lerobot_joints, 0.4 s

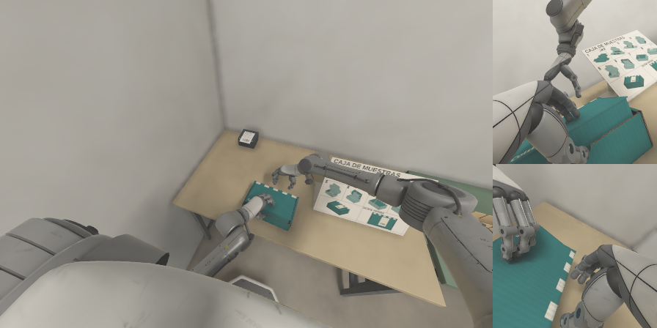R joints 62 27 -83 74 96 -37 -32, 632 7 901, -10 1 -99, 18 98 -1, 59, tips 13 14 134, 24 90 136, 7 90 135, -11 90 131. L joints -15 7 -32 107 1 -23 12, 481 46 886, 38 -39 -84, -84 24 -49, 50, tips 13 -18 134, 25 -84 135, 7 -85 135, -11 -84 131. Torso joints 918. Base. Camera 129 27 1613, 61 22 -76, 33 -94 0
{"right_j1.pos": 62.1, "right_j2.pos": 27.4, "right_j3.pos": -83.4, "right_j4.pos": 74.4, "right_j5.pos": 96.2, "right_j6.pos": -36.9, "right_j7.pos": -31.6, "right_grip.pos": 57, "right_thumb_x.pos": 12.5, "right_thumb_y.pos": 14.0, "right_thumb_z.pos": 134.4, "right_index_x.pos": 24.4, "right_index_y.pos": 89.6, "right_index_z.pos": 135.7, "right_middle_x.pos": 6.5, "right_middle_y.pos": 89.7, "right_middle_z.pos": 135.4, "right_ring_x.pos": -11.3, "right_ring_y.pos": 90.1, "right_ring_z.pos": 131.2, "left_j1.pos": -14.8, "left_j2.pos": 7.0, "left_j3.pos": -32.3, "left_j4.pos": 107.0, "left_j5.pos": 1.1, "left_j6.pos": -23.0, "left_j7.pos": 12.3, "left_grip.pos": 48, "left_thumb_x.pos": 13.3, "left_thumb_y.pos": -18.3, "left_thumb_z.pos": 134.0, "left_index_x.pos": 24.7, "left_index_y.pos": -83.7, "left_index_z.pos": 135.4, "left_middle_x.pos": 6.9, "left_middle_y.pos": -85.0, "left_middle_z.pos": 135.5, "left_ring_x.pos": -11.4, "left_ring_y.pos": -84.0, "left_ring_z.pos": 131.4, "t1.pos": 918.0, "forward.pos": 0.0, "left.pos": 0.0, "turn_left.pos": 0.0}

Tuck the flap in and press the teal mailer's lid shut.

{"right_j1.pos": 60.5, "right_j2.pos": 34.2, "right_j3.pos": -85.0, "right_j4.pos": 85.9, "right_j5.pos": 92.7, "right_j6.pos": -35.4, "right_j7.pos": -29.2, "right_grip.pos": 47, "right_thumb_x.pos": 12.7, "right_thumb_y.pos": 24.3, "right_thumb_z.pos": 133.4, "right_index_x.pos": 24.4, "right_index_y.pos": 81.9, "right_index_z.pos": 135.5, "right_middle_x.pos": 6.5, "right_middle_y.pos": 85.1, "right_middle_z.pos": 135.4, "right_ring_x.pos": -11.2, "right_ring_y.pos": 84.0, "right_ring_z.pos": 131.2, "left_j1.pos": -14.1, "left_j2.pos": 3.3, "left_j3.pos": -32.2, "left_j4.pos": 107.2, "left_j5.pos": -6.0, "left_j6.pos": -34.5, "left_j7.pos": 15.2, "left_grip.pos": 47, "left_thumb_x.pos": 13.4, "left_thumb_y.pos": -17.9, "left_thumb_z.pos": 134.0, "left_index_x.pos": 24.6, "left_index_y.pos": -83.7, "left_index_z.pos": 135.3, "left_middle_x.pos": 6.7, "left_middle_y.pos": -81.6, "left_middle_z.pos": 134.8, "left_ring_x.pos": -10.9, "left_ring_y.pos": -84.2, "left_ring_z.pos": 130.9, "t1.pos": 917.4, "forward.pos": 0.0, "left.pos": 0.0, "turn_left.pos": 0.0}
